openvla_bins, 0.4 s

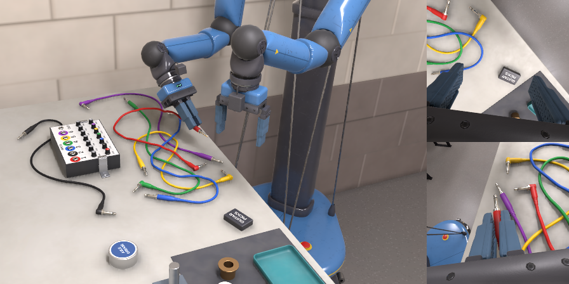R -54 -53 1604, 49 86 -10, -70 33 -63, 11. L 63 -20 1350, -5 86 51, 87 29 -40, 94. Camera 858, 5 -86 -51

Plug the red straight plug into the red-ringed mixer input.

93 113 91 127 85 162 0 128 128 128 128 128 128 255
